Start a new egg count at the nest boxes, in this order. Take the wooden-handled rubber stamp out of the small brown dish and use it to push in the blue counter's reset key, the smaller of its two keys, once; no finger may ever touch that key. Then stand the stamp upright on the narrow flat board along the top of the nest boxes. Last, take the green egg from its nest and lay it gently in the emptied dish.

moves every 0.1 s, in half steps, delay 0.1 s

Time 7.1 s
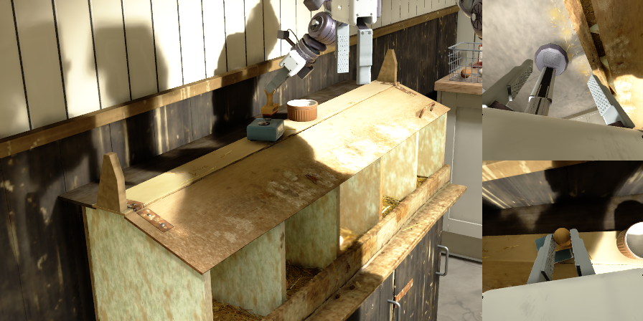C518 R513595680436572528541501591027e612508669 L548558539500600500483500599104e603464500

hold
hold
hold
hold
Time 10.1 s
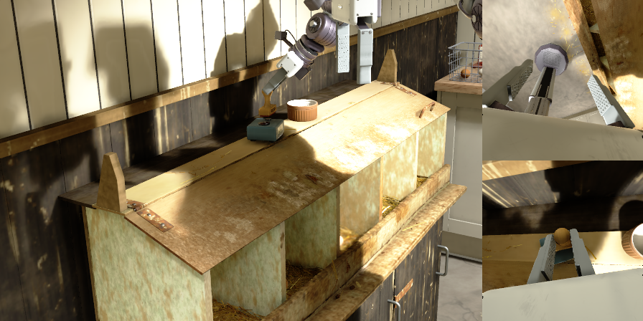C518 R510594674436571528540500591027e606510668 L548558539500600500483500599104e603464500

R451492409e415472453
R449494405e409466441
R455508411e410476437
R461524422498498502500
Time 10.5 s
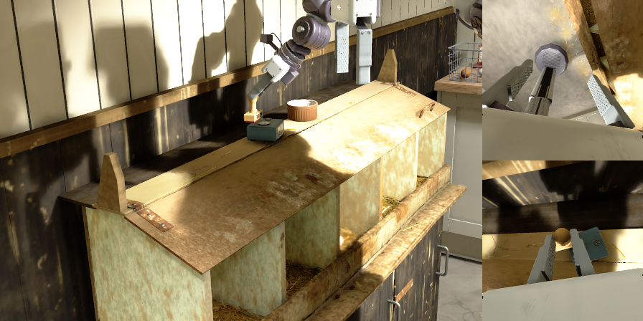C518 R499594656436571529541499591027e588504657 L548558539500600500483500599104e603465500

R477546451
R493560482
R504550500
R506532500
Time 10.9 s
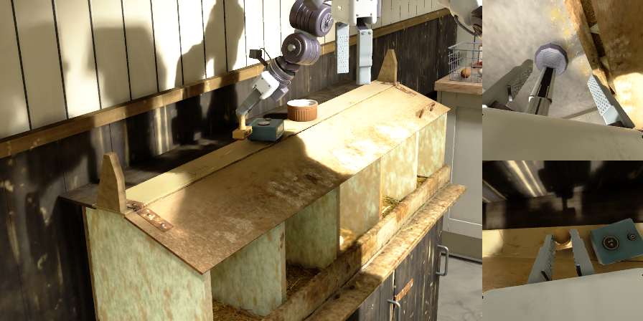C518 R495604647436571528540500592027e579508652 L548558539500600500483500599104e603464500

R504516498
R504510496502500500525
hold
hold
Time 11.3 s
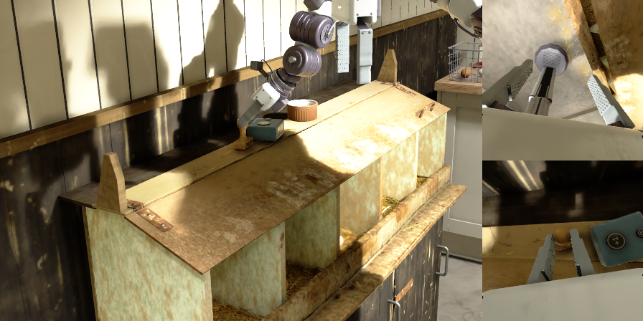C518 R495608648435571528540500592029e577510652 L548558540500600500483500599104e603464500

R502498500
hold
hold
hold
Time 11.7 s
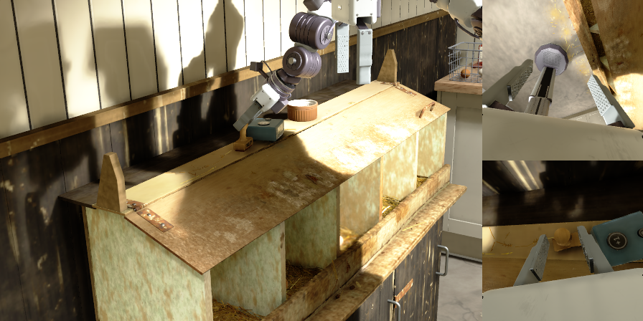C518 R495609648436571528540500592052e577510651 L548558539500600500483500599104e603464500

hold
hold
hold
R521480489500498504500
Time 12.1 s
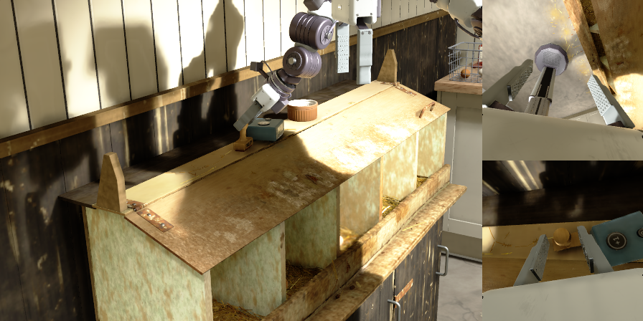C518 R495609647436571528540500592052e577510651 L548558539500600500483500599104e603464500

R541464480502494506500
R568456468504484508500
R584460461504476508503
R586474461502470506500
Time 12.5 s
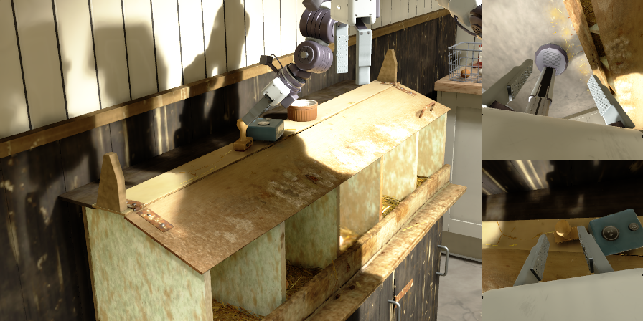C518 R504602643431568524533500594053e590509660 L548558539500600500483500599104e603464500

R576490460502466504500e606552568
R566504460500462502500e587536545
R562512460500462500500e571510526
R564516460500462500500e557494515
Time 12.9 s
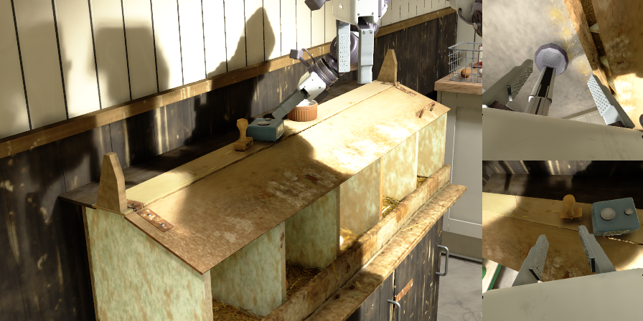C518 R520600635425566506509500600055e609515671 L548558540500600500483500599104e603465500

R568522460500462500503e544490509
R577530458500462502500e532494506
R585542459500462502503
R588552461500466502500
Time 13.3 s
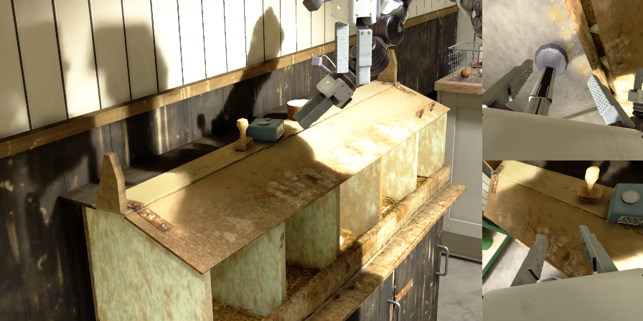C518 R534606627426565486482500598059e617514672 L548558539500600500483500599104e603465500

R587560459500472502500
R585568459500478504500
R580572461498484504500
R578576465498490504503
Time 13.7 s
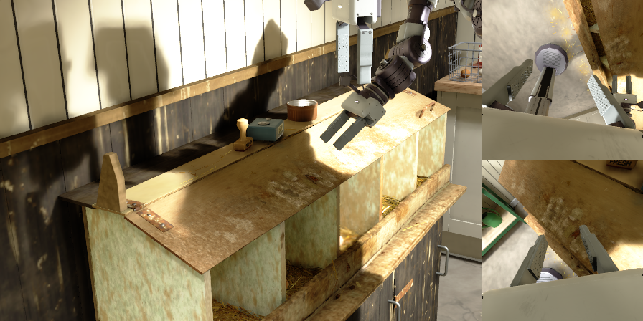C518 R549617620428564473465500594059e618522674 L548558539500600500483500599104e603465500

R572578468500496504500
R568582468500500506500
R560586467498504506500
R544592471498510508500
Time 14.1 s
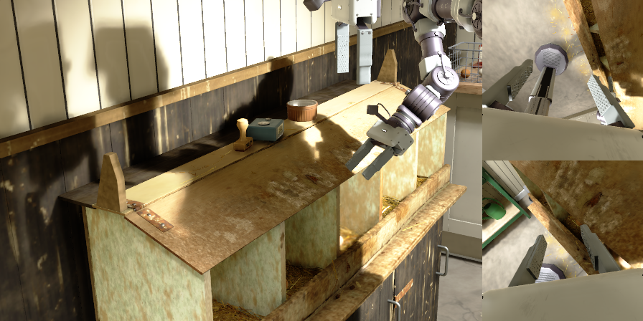C518 R565636612427561469461500592062e619551675 L548558539500600500483500599104e603465500

R526596471497514510500
R500598474497522514500
R471594480497528516500
R447584487497532516500
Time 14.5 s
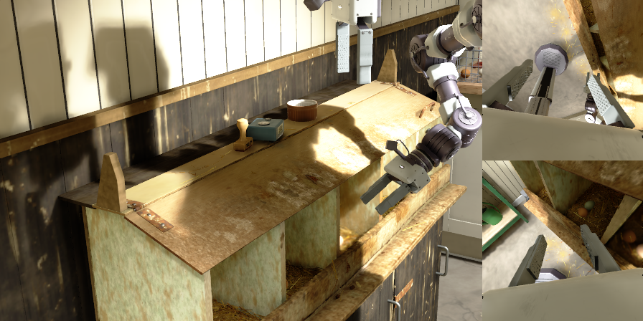C518 R568656607419554477472500596062e624581666 L548558539500600500483500599104e603465500

R426572494497534516500
R412562499497536516500
R406554504499536514500
R411544509501534510500
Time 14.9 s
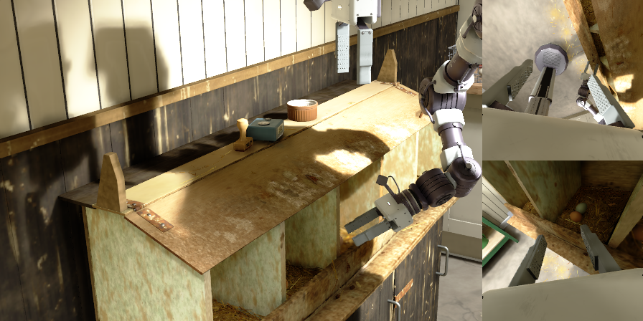C518 R552671606410544496496501600062e624602649 L548558539500600500483500599104e603465500

R417538511502532506500
R427532512500530502500
R431528514500528500500
R433526516500526498500e459524446
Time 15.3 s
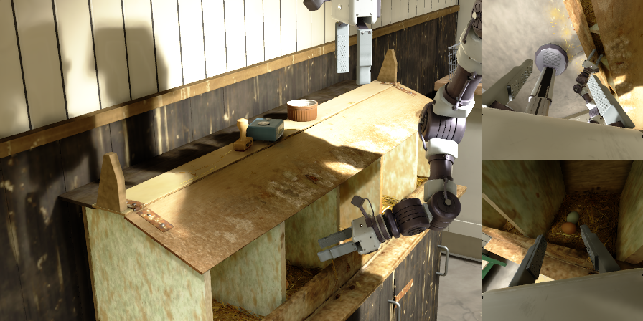C518 R535679608410540516518501598062e619612635 L548558539500600500483500599104e603465501

R433524520500526496500
R433522522498528492500
R437520522497528490500
R438516524495526488500
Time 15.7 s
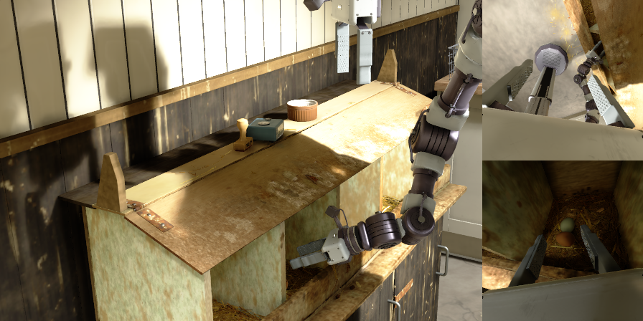C518 R521685613416543533537500593062e610616625 L548558539500600500483500599104e603465501

R440514527493524486500
R453510523493520488500
R469506516495514490500
R485502509
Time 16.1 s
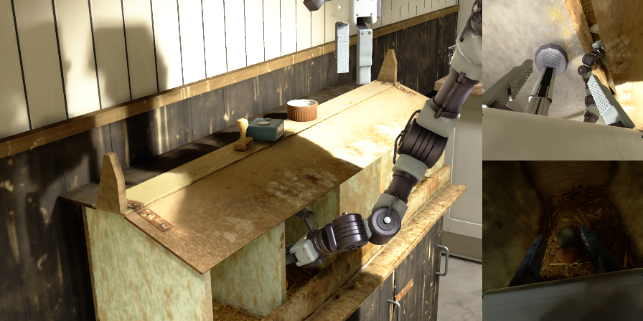C518 R509688618426551544551501586062e603615620 L548558539500600500483500599104e603465501

R496498502498502498500
hold
R502496498
hold
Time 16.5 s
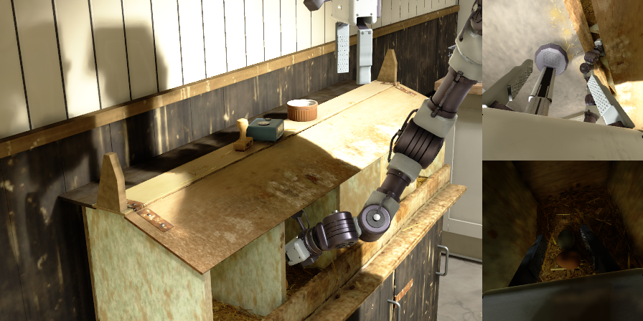C518 R508689619428553544553501585062e602615620 L548558539500600500483500599104e603465501

hold
hold
R500496500
hold
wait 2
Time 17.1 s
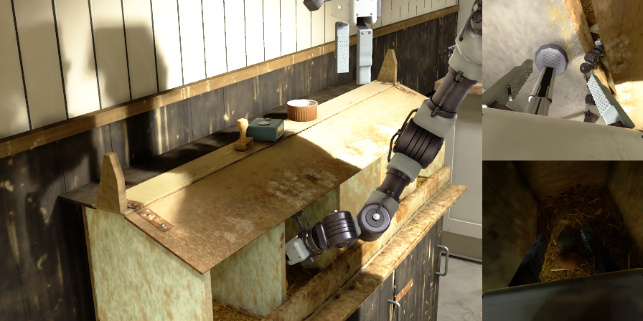C518 R508688619428553544553501585062e602615620 L548558539500600500483500599104e603465501

R498512500498502496500
R492528502495504490500
R488540503493504488500
R488542505491504487496
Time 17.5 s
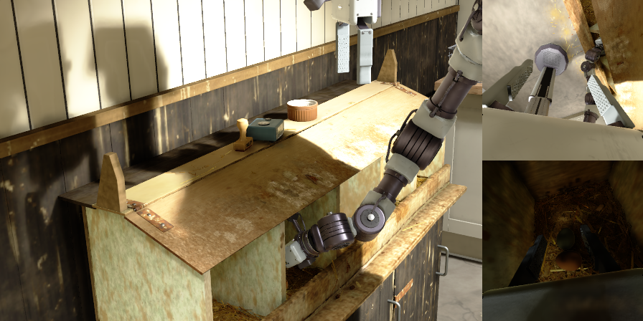C518 R506694620432558544554500584062e600615617 L548558539500600500483500599104e603465501

R490544505491504485500
R492540508491504485495
R496532506493502490500
R496522504494502494500
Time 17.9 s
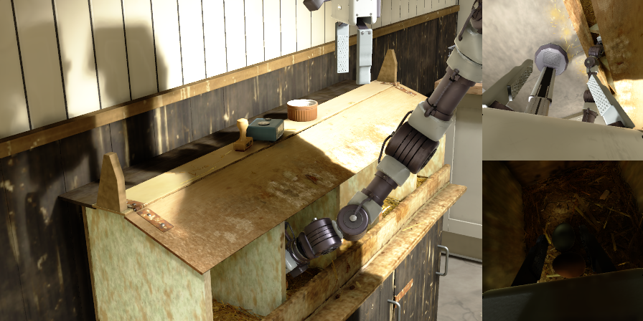C518 R503702621438567542557500582057e595615612 L548558539500600500483500599104e603465501

R500512500496502496500
hold
hold
R502496500500500500486
